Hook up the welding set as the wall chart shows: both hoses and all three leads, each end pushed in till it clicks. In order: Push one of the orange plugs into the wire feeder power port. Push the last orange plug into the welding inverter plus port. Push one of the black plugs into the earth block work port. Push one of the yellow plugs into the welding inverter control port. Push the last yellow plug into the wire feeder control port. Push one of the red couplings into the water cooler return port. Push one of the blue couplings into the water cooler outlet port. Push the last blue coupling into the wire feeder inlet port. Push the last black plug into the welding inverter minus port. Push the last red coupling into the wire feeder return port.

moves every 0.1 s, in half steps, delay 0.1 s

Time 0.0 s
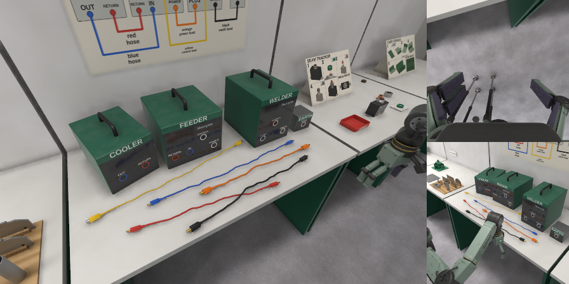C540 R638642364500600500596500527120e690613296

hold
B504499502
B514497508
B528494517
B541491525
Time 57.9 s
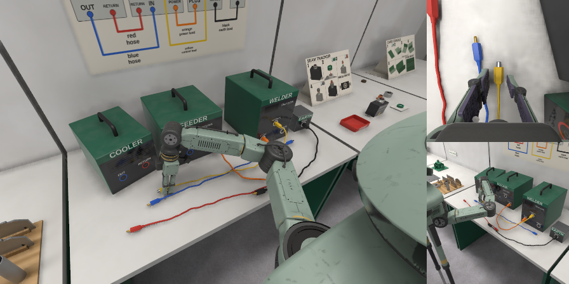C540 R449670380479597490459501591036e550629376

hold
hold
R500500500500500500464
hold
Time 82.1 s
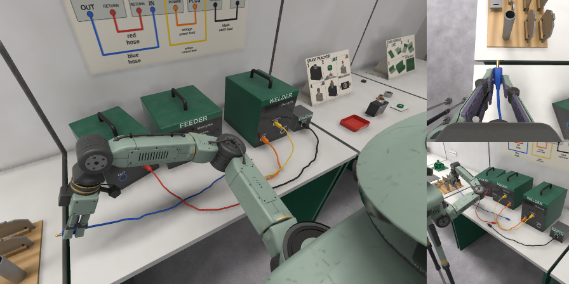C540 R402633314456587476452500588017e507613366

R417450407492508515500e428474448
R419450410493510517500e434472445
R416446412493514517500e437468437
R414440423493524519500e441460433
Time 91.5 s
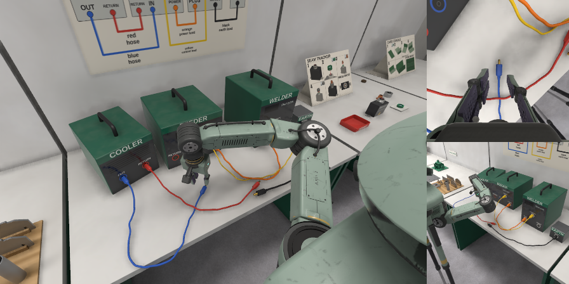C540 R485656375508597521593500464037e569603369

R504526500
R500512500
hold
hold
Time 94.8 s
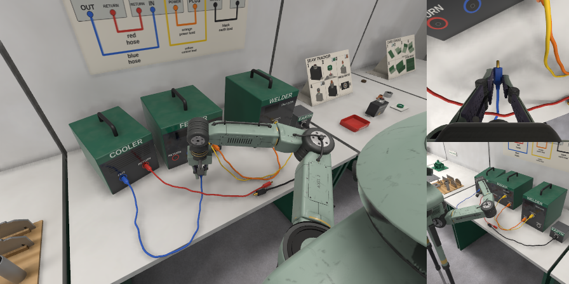C540 R484659389497598522599500513017e575610369

R488500554502450499500e502520504
R486500553500458500500e495518507
R480500556500470500500e484512508
R477500553501482502500e476506509
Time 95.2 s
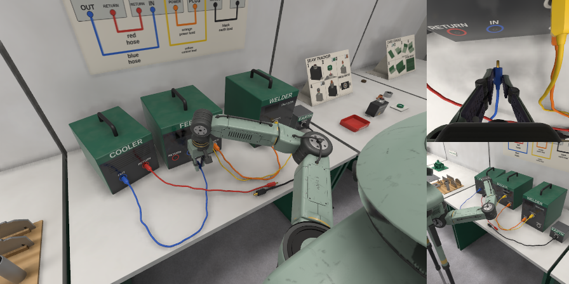C540 R481659402490598520589500546017e574615371

R478500542503490501500
R484500527
hold
R497500504
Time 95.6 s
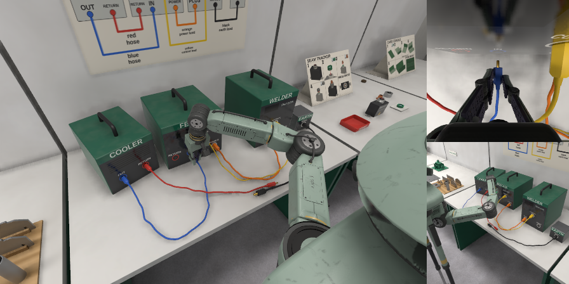C540 R477659408488597520587500550017e570615372

hold
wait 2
R497498504497502499500
R495498507
R494498510
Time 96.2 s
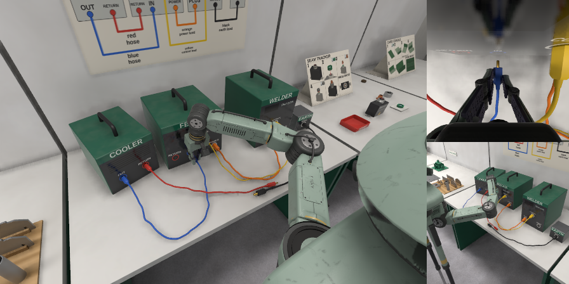C540 R477659409489597520587500549017e570616372

R494500510
R494500510
R494500510
R496500511
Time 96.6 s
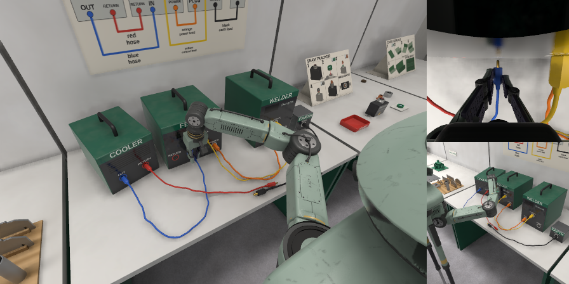C540 R476658411489598519587500549017e567616373

R496500511
R494500512
R493500512
R493500512
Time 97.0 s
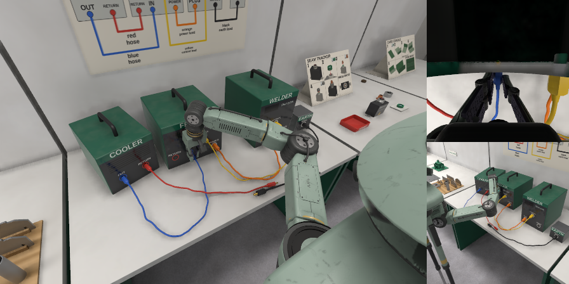C540 R475658413489598519587500549017e566616373

R493500512
R493500512
R493500512
R493500512
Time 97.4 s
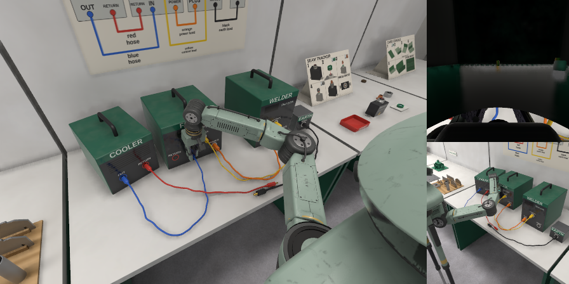C540 R474658414490598518587500549017e564616373

R493500512
R494500514
R500502500503500501500
hold
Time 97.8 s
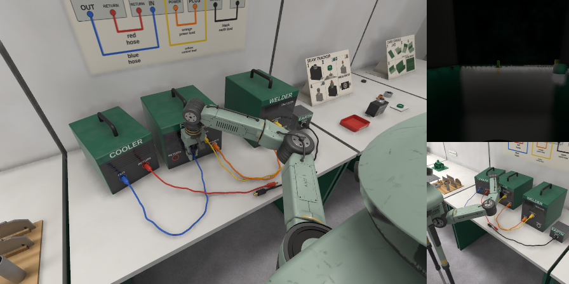C540 R474658415490598517587500549017e563616374

hold
hold
hold
hold
R500500500501500502500
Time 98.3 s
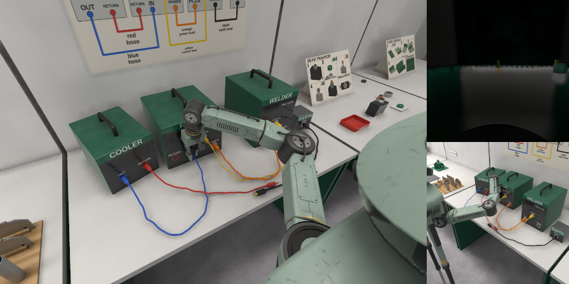C540 R474658415490598519587500549017e564616374

R501500497
hold
hold
R501500497500500500519
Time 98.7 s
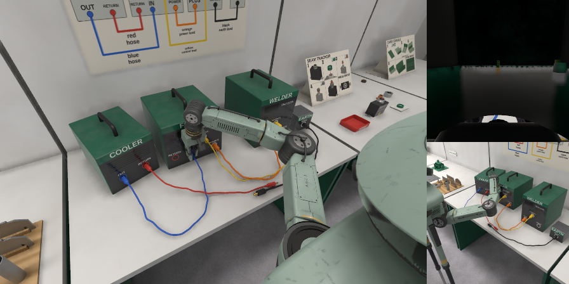C540 R474659415489597519587500549017e564616373

hold
hold
hold
hold
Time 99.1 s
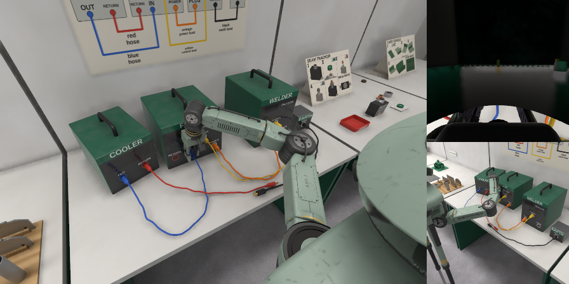C540 R474659414489597520587500549035e565616373

hold
R502496499
R503480496
R506460490
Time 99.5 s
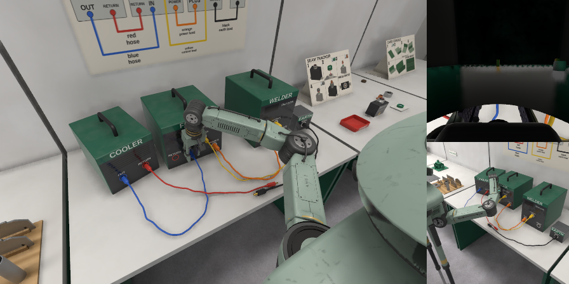C540 R474657414489597519587500549037e565616373

R512440479500494500500
R521432465500486500500e521464488
R538444451500472500500
R557466439499460498500
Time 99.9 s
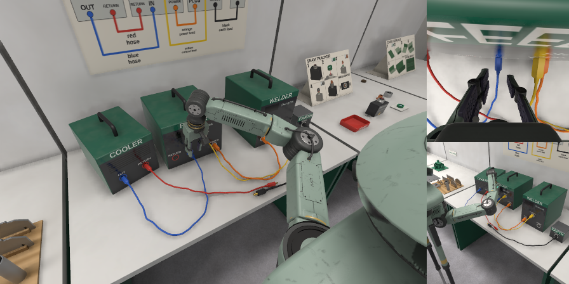C540 R477645409487597519583500555037e567611372

R573486436497452499500
R581496443498448501500e588528471
R590504448498446501500e592534465
R595508452499446498500e587540460
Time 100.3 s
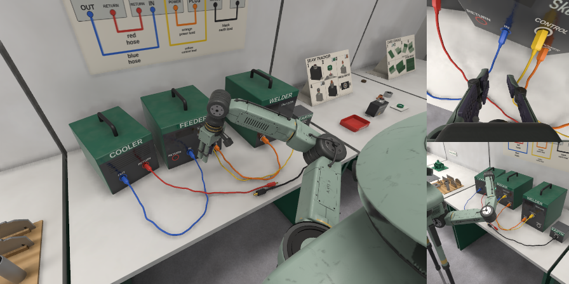C540 R493642396481597514560500580037e583614367

R597512458499446498500e587528449
R599514461497446499500e589518440
R600514463497448499500e582520436
R602518462497446499500e579514429
